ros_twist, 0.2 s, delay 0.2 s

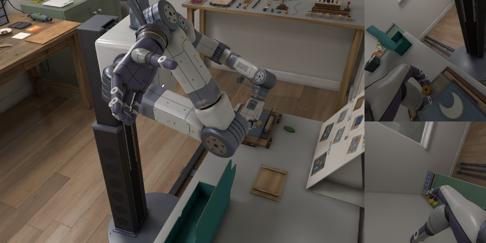R 300 -533 645, 66 -75 5, -62 -58 -53, 96, tips 15 -12 123, 21 106 124, 4 106 125, -13 107 122, -28 104 102. L 393 174 53, 0 1 -100, 32 95 1, 25, tips 15 -27 124, 24 -66 125, 7 -68 126, -10 -43 56, -22 -41 51. Base. Camera 524 -985 940, -27 76 -59, 95 31 -3

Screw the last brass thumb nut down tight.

right_twist: {linear: {x: 0.000, y: 0.000, z: 0.000}, angular: {x: 0.00, y: 0.00, z: 0.00}}
right_gripper: {position: 0.096}
right_thumb: {thumb_x: 0.000, thumb_y: 0.000, thumb_z: 0.000}
right_index: {index_x: 0.000, index_y: 0.000, index_z: 0.000}
right_middle: {middle_x: 0.000, middle_y: 0.000, middle_z: 0.000}
right_ring: {ring_x: 0.000, ring_y: 0.000, ring_z: 0.000}
right_little: {little_x: 0.000, little_y: 0.000, little_z: 0.000}
left_twist: {linear: {x: -0.002, y: -0.005, z: -0.002}, angular: {x: 0.00, y: 0.02, z: 1.95}}
left_gripper: {position: 0.035}
left_thumb: {thumb_x: 0.000, thumb_y: 0.000, thumb_z: 0.000}
left_index: {index_x: 0.002, index_y: 0.006, index_z: 0.000}
left_middle: {middle_x: 0.000, middle_y: 0.000, middle_z: 0.000}
left_ring: {ring_x: 0.000, ring_y: -0.003, ring_z: 0.012}
left_little: {little_x: 0.005, little_y: 0.005, little_z: 0.017}
cmd_vel: {linear: {x: 0.000, y: 0.000}, angular: {z: 0.00}}
